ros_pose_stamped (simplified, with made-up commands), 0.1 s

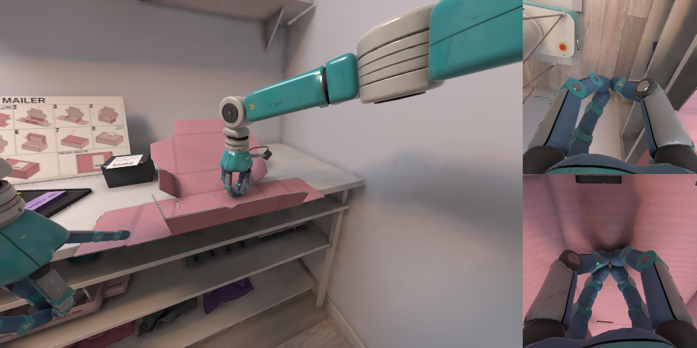R 594 -122 815, 8 8 -99, -72 69 0, 6, tips 0 -9 122, 10 0 122, 0 10 123, -9 0 122. L 374 152 827, 5 -3 -100, 56 83 1, 4, tips 0 9 123, 9 0 123, 0 -9 123, -99 0 106. Base. Head -21 23. Camera 162 -33 1054, 86 -33 -39, -36 -93 0
right_pose: {position: {x: 0.5937, y: -0.1222, z: 0.8149}, orientation: {x: -0.392, y: 0.918, z: 0.022, w: 0.051}}
right_gripper: {position: 0.0060}
right_thumb: {thumb_x: 0.0000, thumb_y: -0.0094, thumb_z: 0.1224}
right_index: {index_x: 0.0098, index_y: 0.0000, index_z: 0.1221}
right_middle: {middle_x: 0.0000, middle_y: 0.0099, middle_z: 0.1226}
right_ring: {ring_x: -0.0092, ring_y: 0.0000, ring_z: 0.1224}
left_pose: {position: {x: 0.3738, y: 0.1523, z: 0.8274}, orientation: {x: 0.294, y: 0.955, z: -0.006, w: 0.028}}
left_gripper: {position: 0.0042}
left_thumb: {thumb_x: 0.0000, thumb_y: 0.0087, thumb_z: 0.1235}
left_index: {index_x: 0.0091, index_y: 0.0000, index_z: 0.1234}
left_middle: {middle_x: 0.0000, middle_y: -0.0089, middle_z: 0.1232}
left_ring: {ring_x: -0.0992, ring_y: 0.0000, ring_z: 0.1056}
base: {forward: 0.0000, left: 0.0000, turn_left: 0.000}
head: {pan: -0.371, tilt: 0.404}

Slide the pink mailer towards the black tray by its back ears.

right_pose: {position: {x: 0.5892, y: -0.1221, z: 0.8003}, orientation: {x: -0.393, y: 0.918, z: 0.026, w: 0.045}}
right_gripper: {position: 0.0000}
right_thumb: {thumb_x: 0.0000, thumb_y: -0.0028, thumb_z: 0.1186}
right_index: {index_x: 0.0000, index_y: 0.0000, index_z: 0.1173}
right_middle: {middle_x: 0.0000, middle_y: -0.0016, middle_z: 0.1167}
right_ring: {ring_x: 0.0019, ring_y: 0.0000, ring_z: 0.1168}
left_pose: {position: {x: 0.3678, y: 0.1565, z: 0.8608}, orientation: {x: 0.322, y: 0.946, z: -0.015, w: 0.035}}
left_gripper: {position: 0.0035}
left_thumb: {thumb_x: 0.0000, thumb_y: 0.0088, thumb_z: 0.1230}
left_index: {index_x: 0.0092, index_y: 0.0000, index_z: 0.1227}
left_middle: {middle_x: 0.0000, middle_y: -0.0093, middle_z: 0.1233}
left_ring: {ring_x: -0.0995, ring_y: 0.0000, ring_z: 0.1054}
